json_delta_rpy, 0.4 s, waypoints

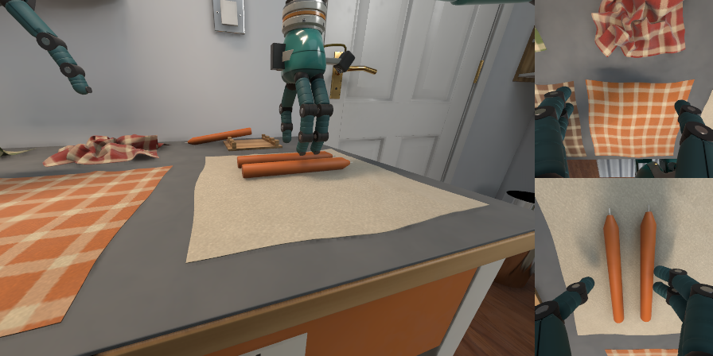R 488 -136 227, 1 0 -100, -100 -5 -1, 75, tips 0 -47 145, 12 46 146, -12 46 147. L 526 251 309, 0 0 -100, 0 -100 0, 126, tips 0 75 145, 12 -74 147, -12 -74 147. Base. Head -12 20. Camera 180 -19 275, 92 -20 -34, -21 -98 0

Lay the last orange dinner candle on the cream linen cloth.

{"right": {"position": {"x": -9.0, "y": 8.8, "z": -0.1}, "rotation": {"roll": 0.0, "pitch": 0.1, "yaw": 0.0}, "thumb": {"thumb_x": 0.0, "thumb_y": -0.8, "thumb_z": -0.3}, "index": {"index_x": 0.0, "index_y": 0.5, "index_z": 0.0}, "middle": {"middle_x": 0.0, "middle_y": -0.2, "middle_z": -0.2}}, "left": {"position": {"x": 0.0, "y": 0.0, "z": -0.3}}, "head": {"pan": 0.1, "tilt": 0.0}}
